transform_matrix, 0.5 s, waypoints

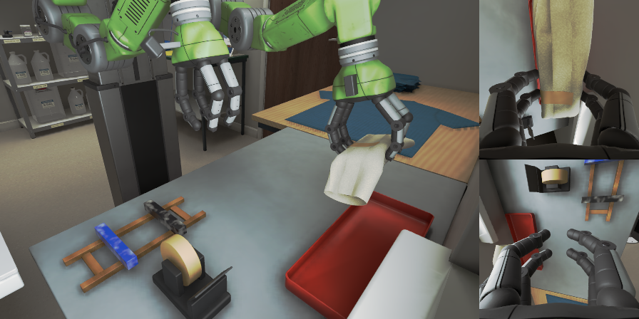R 502 -164 255, 23 0 -97, -97 0 -23, 25, tips 19 -21 147, 18 20 147, -18 20 147, -18 -20 147. L 706 24 206, 32 1 -95, 95 2 32, 60, tips 18 39 147, 18 -38 146, -18 -38 146, -18 39 146. Base. Camera 849 -459 425, -60 64 -48, 72 69 1
right matrix: 0.002 -0.973 0.231 0.502 -1.000 -0.001 0.001 -0.164 -0.001 -0.231 -0.973 0.255; gripper: 0.025; thumb: 0.019 -0.021 0.147; index: 0.018 0.020 0.147; middle: -0.018 0.020 0.147; ring: -0.018 -0.020 0.147
left matrix: -0.018 0.946 0.323 0.706 1.000 0.017 0.008 0.024 0.002 0.323 -0.946 0.206; gripper: 0.060; thumb: 0.018 0.039 0.147; index: 0.018 -0.038 0.146; middle: -0.018 -0.038 0.146; ring: -0.018 0.039 0.146
base: 0.000 0.000 0.000

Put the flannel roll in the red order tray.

right matrix: 0.002 -0.973 0.230 0.502 -1.000 -0.001 0.001 -0.164 -0.001 -0.230 -0.973 0.255
left matrix: -0.019 0.934 0.357 0.715 1.000 0.018 0.007 0.025 0.000 0.357 -0.934 0.211; gripper: 0.045; thumb: 0.019 0.016 0.142; index: 0.018 -0.003 0.137; middle: -0.018 -0.003 0.137; ring: -0.018 0.005 0.138
